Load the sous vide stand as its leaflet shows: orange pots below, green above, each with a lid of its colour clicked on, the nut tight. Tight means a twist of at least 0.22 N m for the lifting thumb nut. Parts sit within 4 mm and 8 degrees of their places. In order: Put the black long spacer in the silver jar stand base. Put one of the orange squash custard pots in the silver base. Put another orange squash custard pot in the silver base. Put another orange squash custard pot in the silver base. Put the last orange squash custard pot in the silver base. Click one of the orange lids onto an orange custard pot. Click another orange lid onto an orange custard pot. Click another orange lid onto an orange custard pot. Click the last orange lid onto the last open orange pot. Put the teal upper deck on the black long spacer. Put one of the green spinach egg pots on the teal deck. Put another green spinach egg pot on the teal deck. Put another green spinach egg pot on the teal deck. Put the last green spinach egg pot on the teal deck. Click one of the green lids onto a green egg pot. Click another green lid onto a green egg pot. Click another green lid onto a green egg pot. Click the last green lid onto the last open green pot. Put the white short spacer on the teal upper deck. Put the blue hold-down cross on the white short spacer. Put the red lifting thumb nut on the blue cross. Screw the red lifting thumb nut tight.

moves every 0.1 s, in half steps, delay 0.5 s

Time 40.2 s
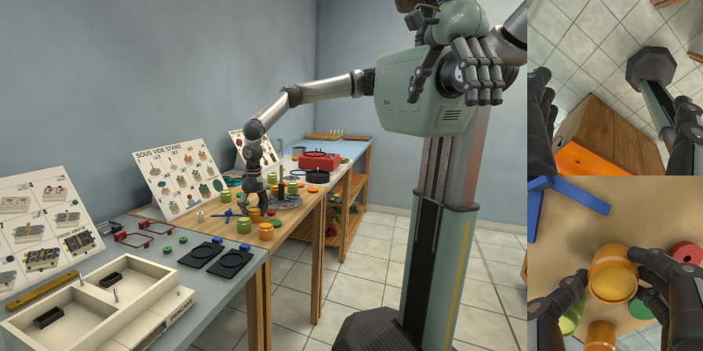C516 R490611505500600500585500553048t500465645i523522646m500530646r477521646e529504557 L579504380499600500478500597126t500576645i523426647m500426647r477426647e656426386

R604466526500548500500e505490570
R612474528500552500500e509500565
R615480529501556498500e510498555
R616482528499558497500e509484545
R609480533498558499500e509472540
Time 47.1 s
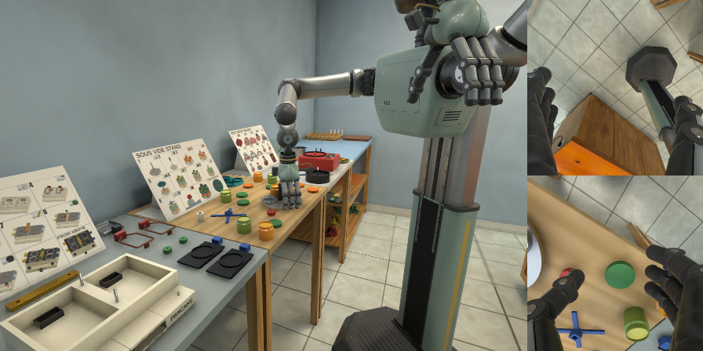C516 R518598492501600500510500401066t500457645i523541647m500541647r477541647e529499555 L579504380499600500478500597126t500576645i523426647m500426647r477426647e656427386

hold
hold
R499498506499500502500
R501498503
hold
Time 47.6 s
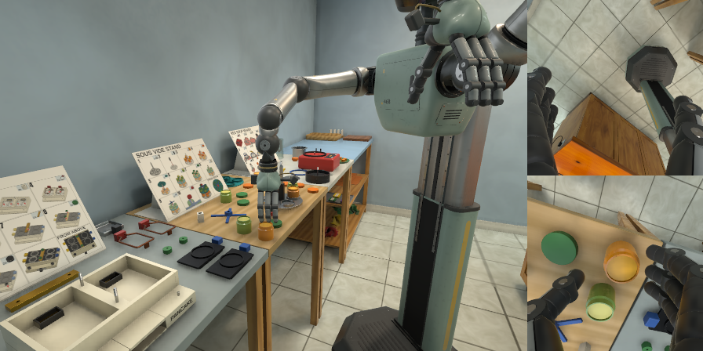C516 R503598471501600501488501401066t500457645i523541647m500541647r477541647e533498532 L579504380499600500478500597126t500576645i523426647m500426647r477426647e656426385

R501510503
R497526505
R496540507
R495548506
R498546504
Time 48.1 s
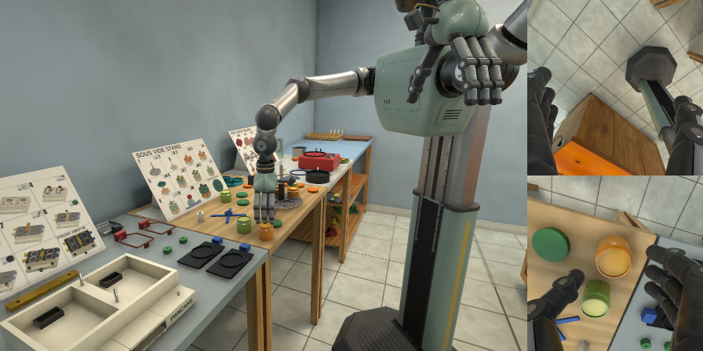C516 R501598470500600500487500401066t500457645i523541647m500541647r477541647e533498530 L579504380499600500478500597126t500576645i523426647m500426647r477426647e656426385

R501532503
R503516504
hold
hold
hold
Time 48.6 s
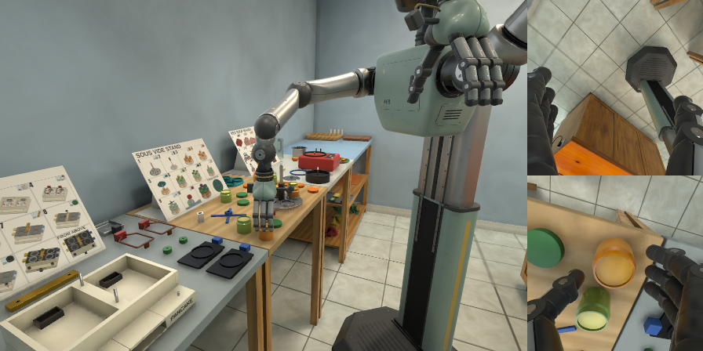C516 R500608470501600500487500401066t500457645i523541647m500541647r477541647e535505527 L579504380499600500478500597126t500576645i523426647m500426647r477426647e656426385

hold
hold
R503498504
hold
hold
hold
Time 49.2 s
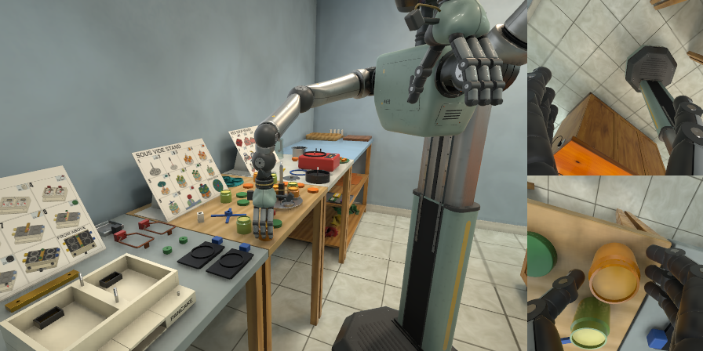C516 R500611470500600500487500401066t500457645i523541647m500541647r477541647e536507526 L579504380499600500478500597126t500576645i523426647m500426647r477426647e656426385

Rt500504500i500496500m500496500r500496500
Rt500505500i500495500m500495500r500495500
Rt500505500m500495500r500495500
Rt500505500i500495500m500495500r500495500
Rt500505500i500495500m500495500r500495500
Rt500505500i500495500m500495500r500495500
Rt500505500i500494500m500495500r500495500
Rt500501500i500494500m500499500r500495500
Ri500494500r500495500
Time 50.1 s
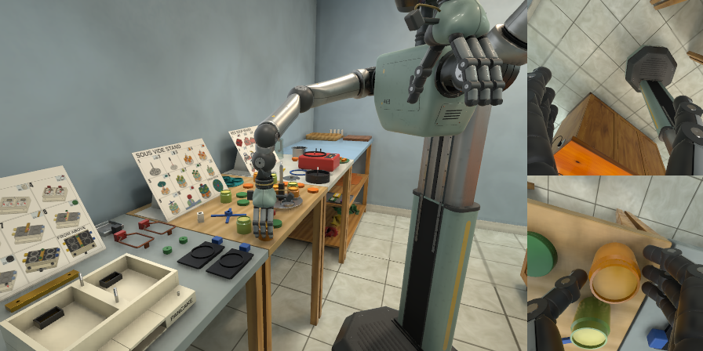C516 R500611470500600500487500401058t500461645i523537647m500536647r477537647e536507526 L579504380499600500478500597126t500576645i523426647m500426647r477426647e656426385

Ri500494500r500495500
Ri500494500r500495500
Ri500494500r500495500
Ri500499500r500495500
Rr500495500
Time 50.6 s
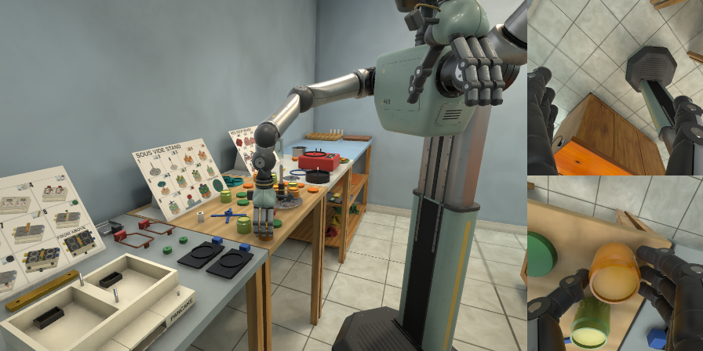C516 R500611470500600500487500401052t500464645i523529647m500534647r477530647e536507526 L579504380499600500478500597126t500576645i523426647m500426647r477426647e656426385

Ri500500499r500494500
Rt500504499i500495498m500498499r500498499
Rt500510498i500492498m500495499r500496498
Rt500516496i500490497m500492498r500494497
Rt500517496i500491498m500492499r500493498
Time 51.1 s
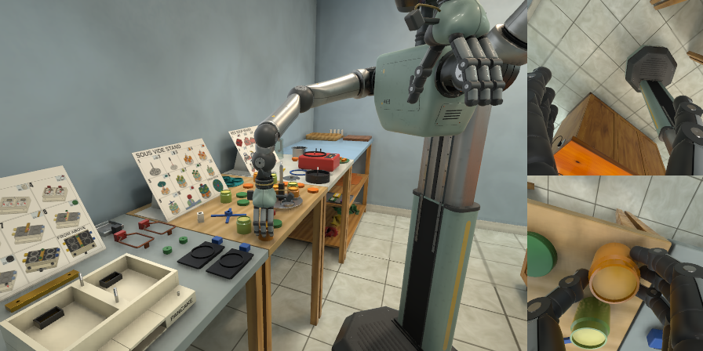C516 R500611470500600500487500401052t500464645i523525648m500534647r477523647e536507526 L579504380499600500478500597126t500576645i523426647m500426647r477426647e656426385

Ri500491498
R503482504
R502458505499502502500r500493498
R512452533500510500500
R526460576500522500500e469474596
R538472607500532500500e473482628
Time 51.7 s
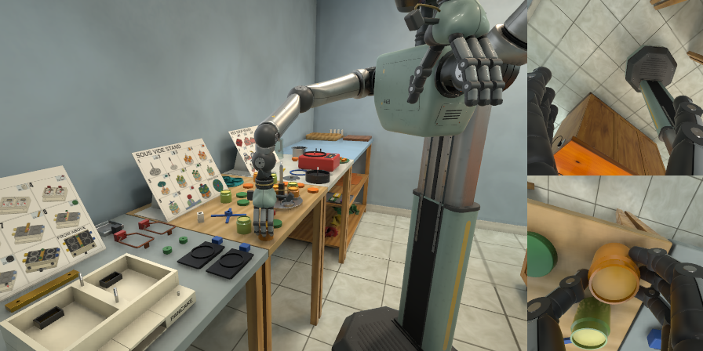C516 R500611470500600500487500401049t500465644i523523647m500532646r477521646e536507526 L579504380499600500478500597126t500576645i523426647m500426647r477426647e656426385

R541480617498536499500e482492628
R542486620498536499500
R542488616501536498500
R543486614501536498500
R542488616501536498500
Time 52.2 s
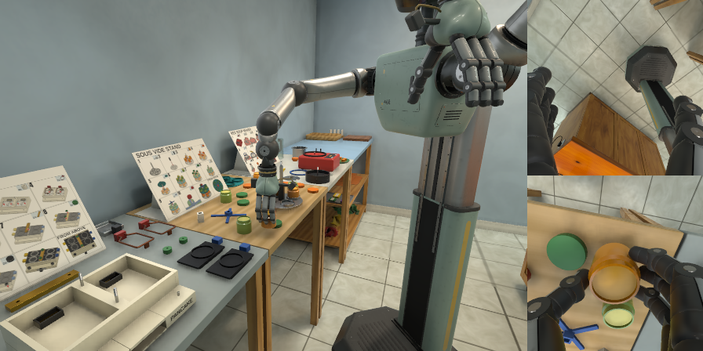C516 R505602484499600500472500404049t500466644i523523647m500532647r477521646e530501547 L579504380499600500478500597126t500576645i523426647m500426647r477426647e656426385

R542490616501536498500e532490608
R540490615500536500500e536468601
R534490596500528500500e535474581
R525492569501520498500e529490557
R517496542501514498500e518496531
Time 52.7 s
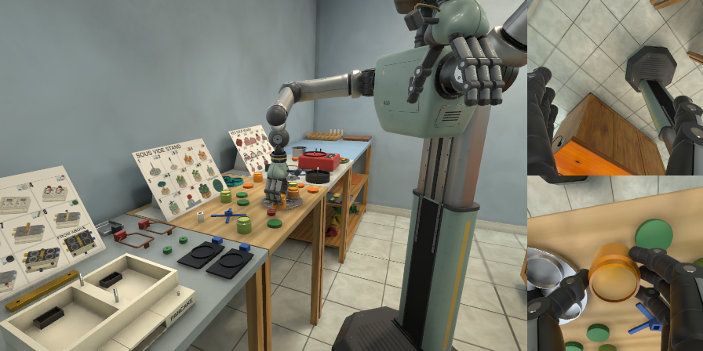C516 R516599515499600500441500419049t500466644i523523647m500532647r477521646e532500581 L579504380499600500478500597126t500576645i523426647m500426647r477426647e656427386

R508498515
hold
hold
hold
hold
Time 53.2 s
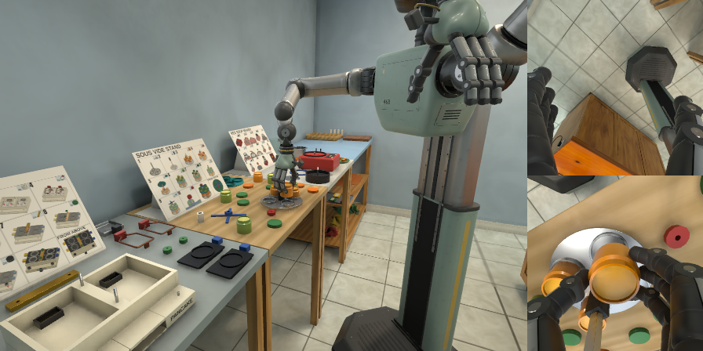C516 R524597537500600500424500435049t500466644i523523647m500532647r477521646e540496601 L579504381499600500478500597126t500576645i523426647m500426647r477426647e656426385

R504512502498500499500
R504528500496500500500
R504538502
R501538503
R502530501
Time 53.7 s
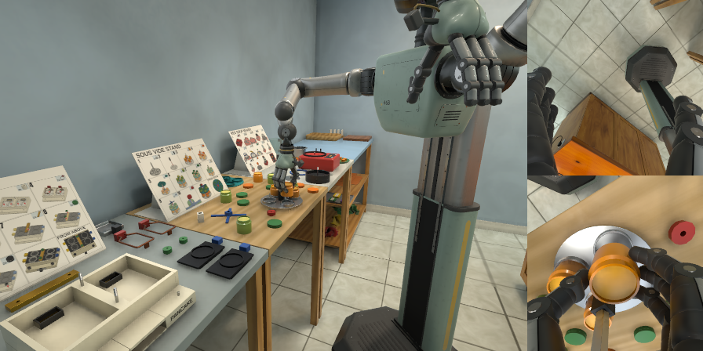C516 R524597538500600500423500436049t500466644i523523647m500532647r477521646e541496602 L579504380499600500478500597126t500576645i523426647m500426647r477426647e656427386

R503520499
R502510501
R502502501
hold
hold
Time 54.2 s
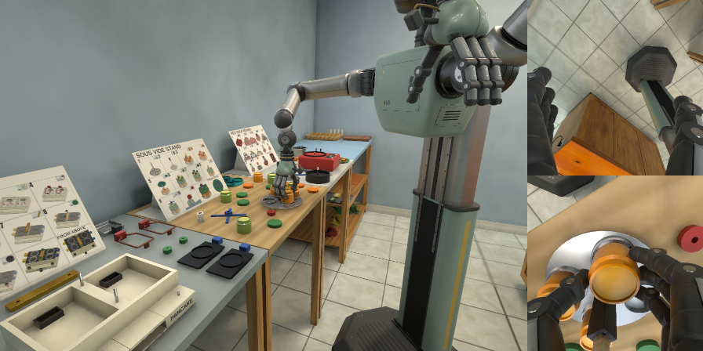C516 R525606538500600498423499436049t500466644i523523647m500532647r477521646e542501602 L579504380499600500478500597126t500576645i523426647m500426647r477426647e656427386

hold
hold
R503498499
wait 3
Rt500508499i500495499m500496499r500496499
Rt500499500i500499500m500499500r500499500
Ri500501500m500501500r500501500
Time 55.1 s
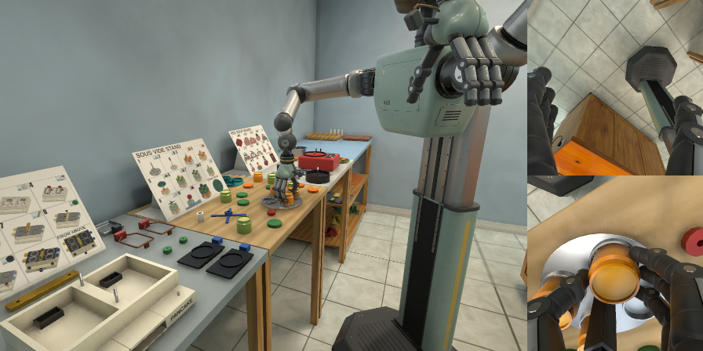C516 R525608538500600498423499436049t500466644i523523647m500532647r477521646e541502602 L579504380499600500478500597126t500576645i523426647m500426647r477426647e656427386

Rm500501500
Rt500500499i500501500m500502500r500502500
Rt500499500i500502500
Rt500495500i500506500m500505500r500506500
Rt500491500i500514499m500508500r500513500
Rt500491500i500515499m500508500r500517500
Rt500494500m500505500r500513500
Rt500498500m500501500
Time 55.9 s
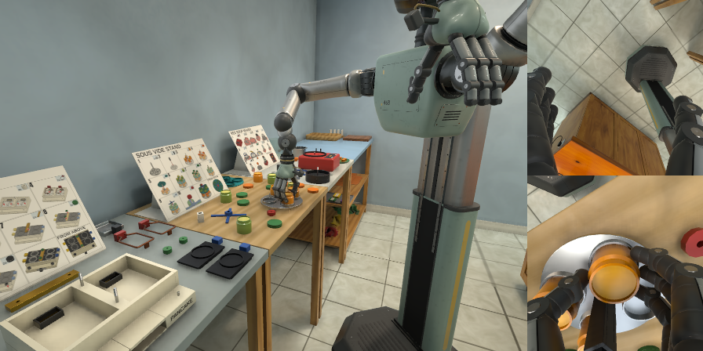C516 R525608538500600498423499436053t500463644i523525647m500534647r477523647e541502602 L579504380499600500478500597126t500576645i523426647m500426647r477426647e656427386

Rt500501500i500502500
R502486501t500502500
R502462501501500498500
R507428495e498462504
R514396485e496436500
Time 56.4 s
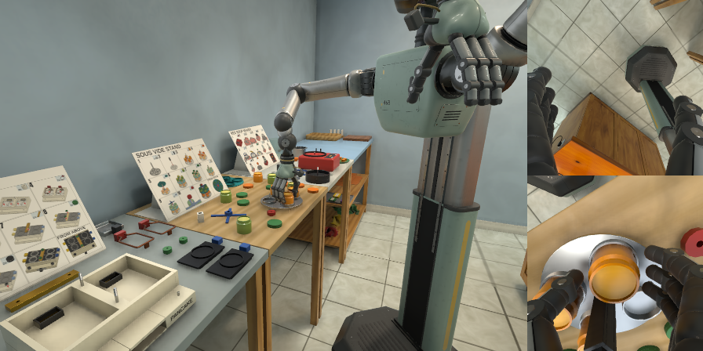C516 R525608538500600498423499436069t500455645i523541646m500542647r477540647e541502602 L579504380499600500478500597126t500576645i523426647m500426647r477426647e656427386

R517380488500492500500e499412497
R512376504500478500500e511388505
R500392531501458498500e527404523
R486414563503438499500e542432541
R477438585503426499500e548452547
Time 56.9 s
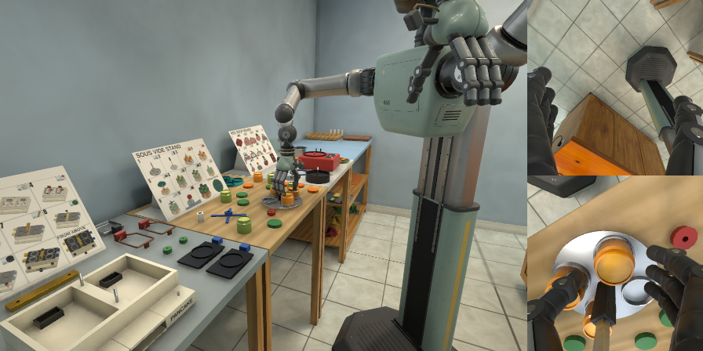C516 R526593536501600498423499436067t500456645i523541646m500541647r477541647e541493603 L579504380499600500478500597126t500576645i523426647m500426647r477426647e656426385

R471454593502420501500e551468550
R470466595500420500500e548486547
R470474595502420501500e544500542
R469480592502420501500e539506538
R471488593502420501500e534508531
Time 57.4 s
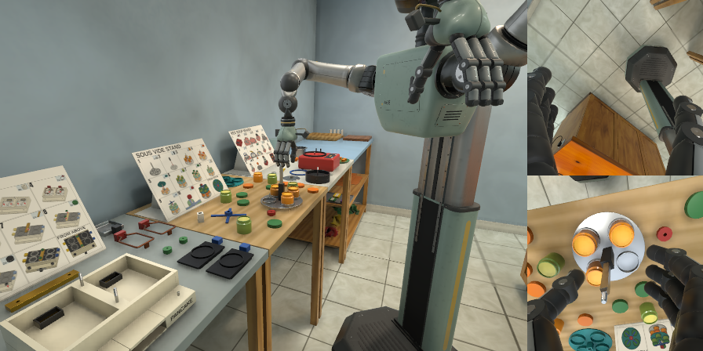C516 R524567547501600499458500409067t500457645i523541646m500541647r477541647e550471611 L579504380499600500478500597126t500576645i523426647m500426647r477426647e656427385

R471496593501420503500
R469506592503420504500
R468516594503418504500
R469526592502418501500
R472538591502420501500
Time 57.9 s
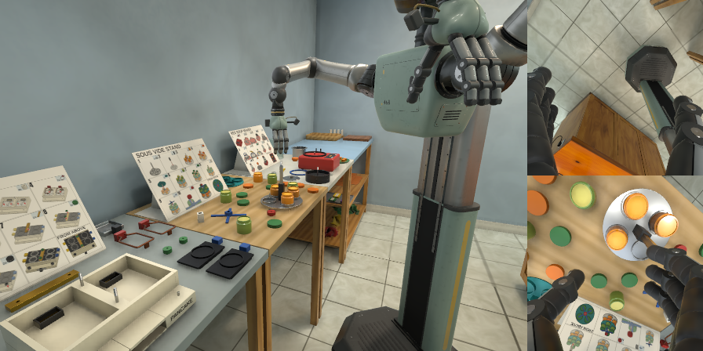C516 R515561572502600499532499405067t500457645i523541646m500541647r477541647e563471624 L579504380499600500478500597126t500576645i523426647m500426647r477426647e656427385

R472548587503422504500
R472558587503422504500
R473562585501426503500e488528496
R472564582501426503500e483534494
R472568582501426503500e479538492
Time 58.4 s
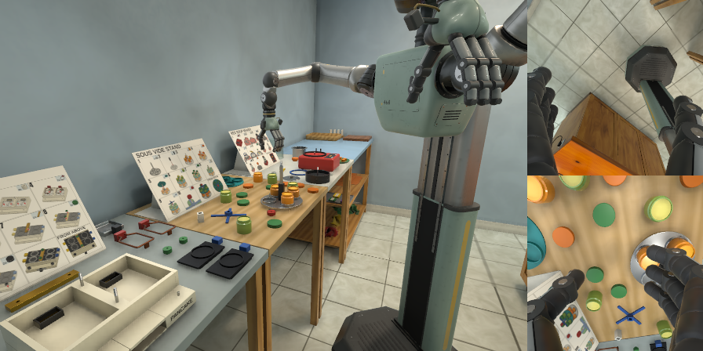C516 R506567597501600499588499453067t500457645i523541646m500541647r477541647e569477629 L579504381499600500478500597126t500576645i523426647m500426647r477426647e656427385

R472566582501426503500e473538486
R474566579501428503500e466542478
R477556567501438503500e466540474
R483540547501454503500
R490524529501470503500
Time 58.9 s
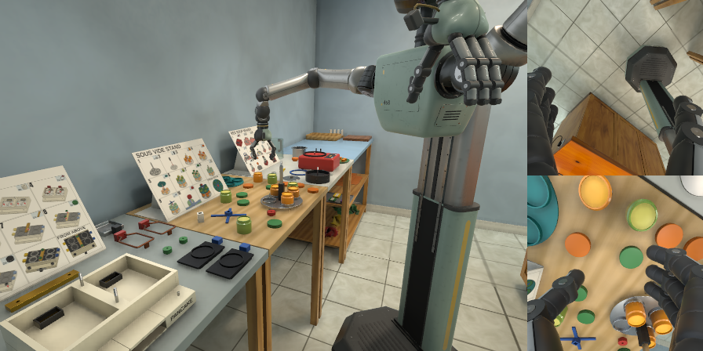C516 R498584621501600499598500522067t500457645i523541646m500541647r477541647e566485628 L579504381499600500478500597126t500576645i523426647m500426647r477426647e656426385

R497508510
R502500501502498501500
R504496497502500501500
hold
R501498498
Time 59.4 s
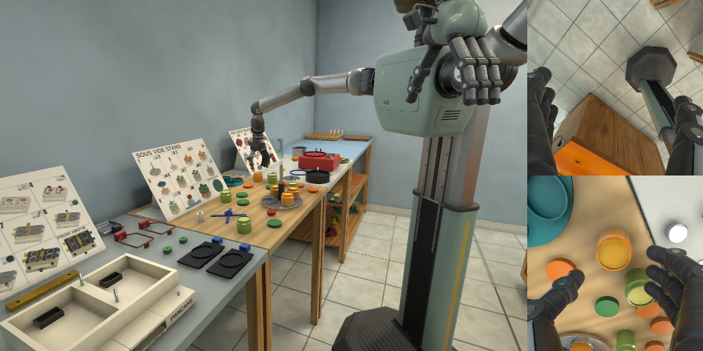C516 R493597637500600499576500565067t500457645i523541646m500541647r477541647e559492623 L579504381499600500478500597126t500576645i523426647m500426647r477426647e656427385

R501508498
R502524496
R503538495
R503548495
R502548496
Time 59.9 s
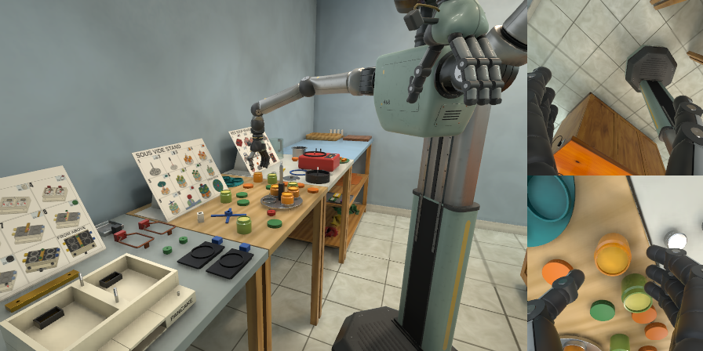C516 R492598637500600500574500567067t500457645i523541646m500541647r477541647e558493623 L579504381499600500478500597126t500576645i523426647m500426647r477426647e656427385

R503534499
R503516499
R503504499
hold
hold
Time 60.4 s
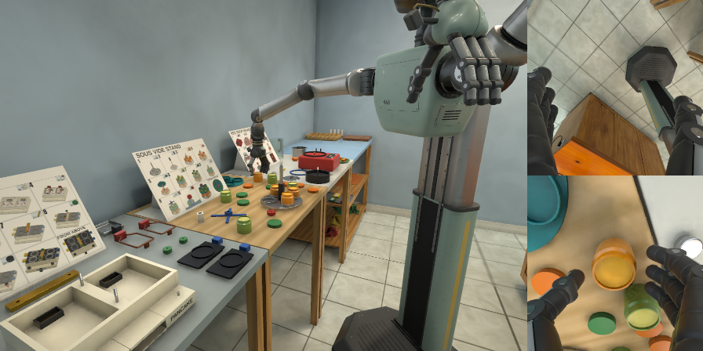C516 R492609637500600500574500567067t500457645i523541646m500541647r477541647e555499620 L579504381499600500478500597126t500576645i523426647m500426647r477426647e656427385

hold
hold
hold
R504496497
hold
hold
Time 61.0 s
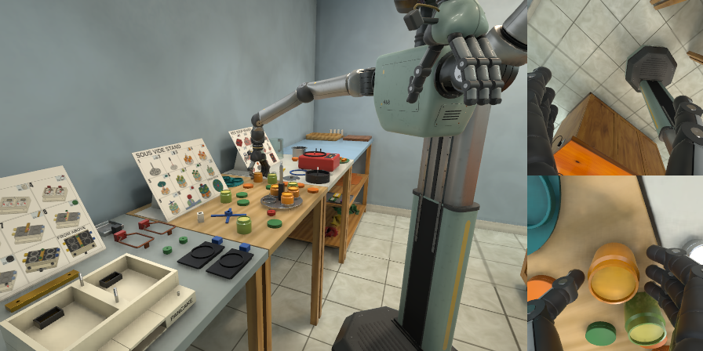C516 R492611637500600500574500567067t500457645i523541646m500541647r477541647e555500619 L579504381499600500478500597126t500576645i523426647m500426647r477426647e656427385

hold
Rt500504500i500496500m500497500r500497500
Rt500505500i500495500m500495500r500495500
Rt500505500i500495500m500495500
Rt500505500i500495500m500495500r500495500
Rt500505500i500495500m500495500r500495500
Rt500505500i500495500m500495500r500495500
Rt500505500i500495500m500495500r500495500
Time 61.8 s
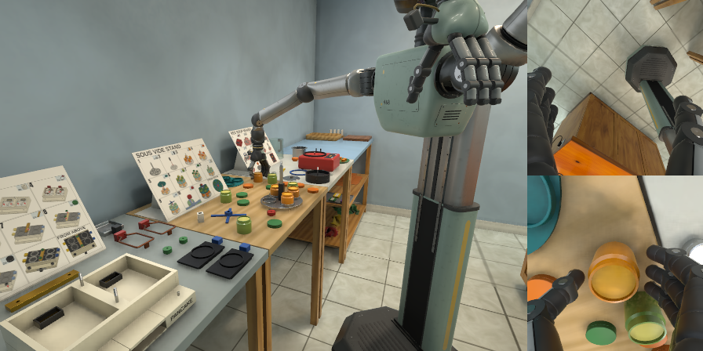C516 R492611637500600500574500567065t500458645i523540646m500540647r477540647e555500619 L579504381499600500478500597126t500576645i523426647m500426647r477426647e656427385

Rt500499500i500495500m500495500r500495500
Rt500499500i500495500m500499500r500495500
Ri500495500r500495500
Ri500495500r500495500
Ri500495500r500495500
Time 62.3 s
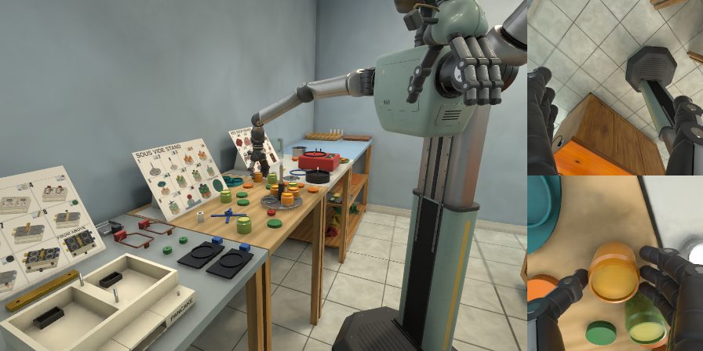C516 R492611637500600500574500567052t500464645i523533646m500533647r477533647e555500619 L579504381499600500478500597126t500576645i523426647m500426647r477426647e656427385

Ri500495500r500495500
Ri500501500r500495500
Ri500501500r500495500
Rr500494500
Rt500504499i500497499m500498499r500498499
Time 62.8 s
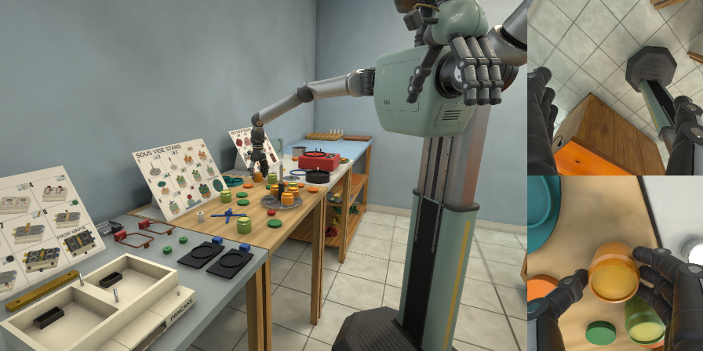C516 R492611637500600500574500567052t500463645i523526646m500533647r477526647e555500619 L579504381499600500478500597126t500576645i523426647m500426647r477426647e656427385

Rt500510499i500494499m500495499r500496498
Rt500516497i500491498m500492498r500494497 L503500499
Rt500516497r500493498
Rt500516497i500492498m500491499r500492498
hold
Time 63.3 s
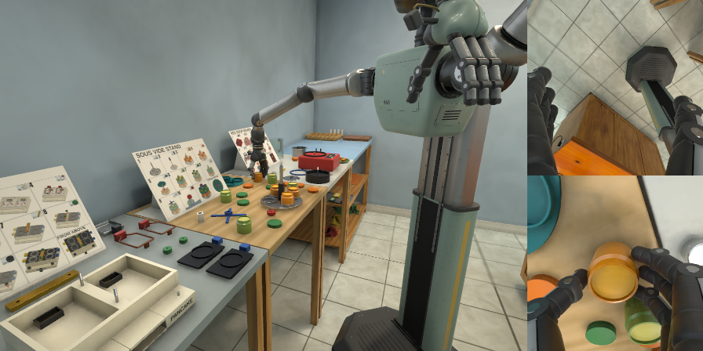C516 R492611637500600500574500567052t500463645i523526647m500533647r477521647e555500619 L579504381499600500478500597126t500576645i523426647m500426647r477426647e656427385

R501482498i500491498
R497458496
R492440476500492500500
R488434440500476500500
R485444407502460501500
R487470388502450501500
R487488379500444500500
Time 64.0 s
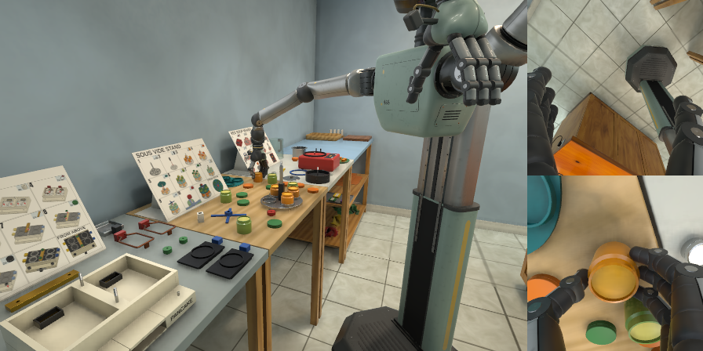C516 R492609636500600500574500567048t500465645i523524646m500531647r477520647e556498620 L579504381499600500478500597126t500576645i523426647m500426647r477426647e656427385

R487496375501442498500
R491498377501442498500e459486457
R497498377500442500500e463484459
R506496378497442501500
R518496377498442499500
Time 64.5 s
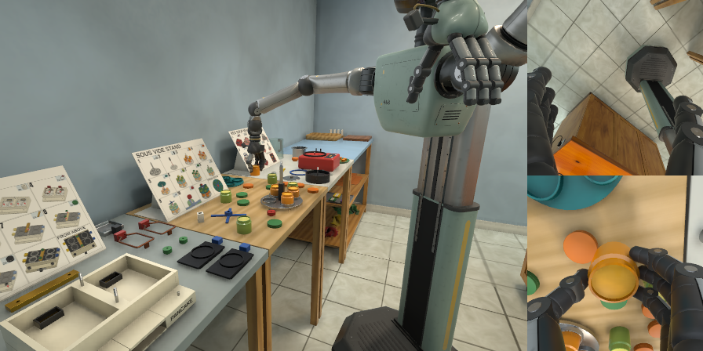C516 R488597615499600500549500587048t500465645i523524647m500531647r477520647e554491619 L579504381499600500478500597126t500576645i523426647m500426647r477426647e656427385

R529496380500442500500
R539498383499442502500
R552498389499446502500
R560498400500450500500
R560498416500454500500e481488466
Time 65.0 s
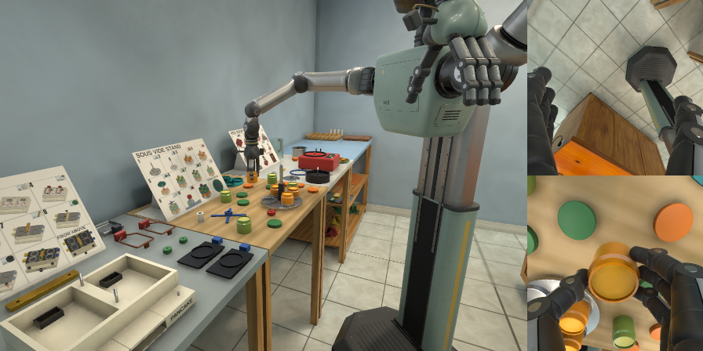C516 R487597582500600500495500600048t500465645i523524647m500531647r477520647e545487608 L579504380499600500478500597126t500576645i523426647m500426647r477426647e656427385

R552498437498466499500
R535498462498480499500
R516498486
R505498498500498500500
R501498503
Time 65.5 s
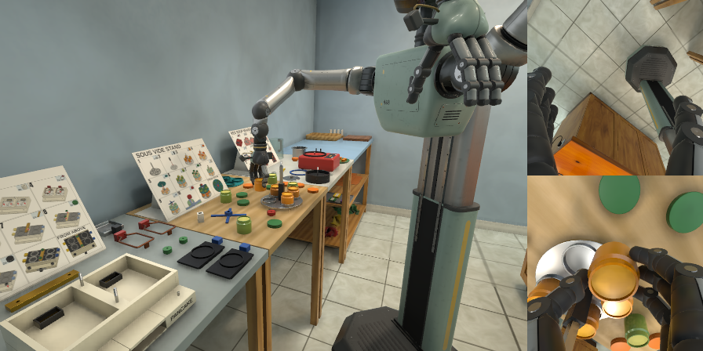C516 R500597552500600501446499584048t500465645i523524647m500531647r477520647e540485599 L579504380499600500478500597126t500576645i523426647m500426647r477426647e656427385

hold
hold
R502498501
hold
hold
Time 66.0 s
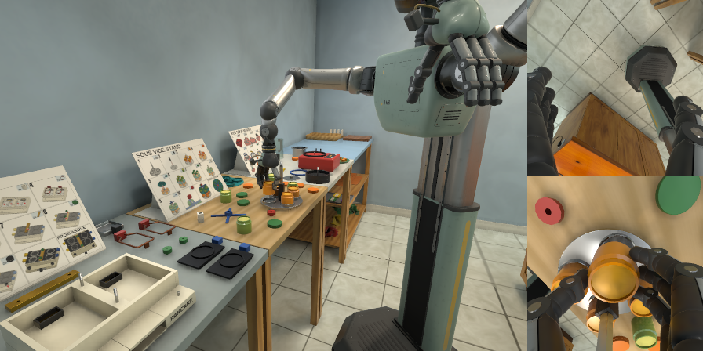C516 R506597545500600500436500576048t500465645i523524647m500531647r477520647e539484597 L579504380499600500478500597126t500576645i523426647m500426647r477426647e656427385

R504512506
R505528512497500501500
R505538512
R504540506
R502532501499500502500
R502520501
R502510501
